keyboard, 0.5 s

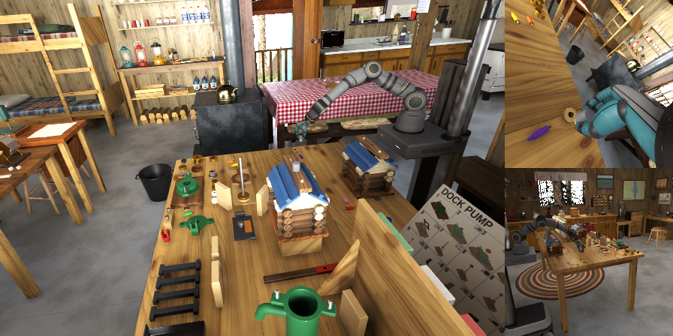R 232 632 1440, 0 100 0, -64 0 77, 18, tips 13 23 104, 18 54 106, 3 54 105. Base. Camera 1545, -3 49 87, 100 6 0

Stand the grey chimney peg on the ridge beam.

> d74 r48 s102 q8 x15
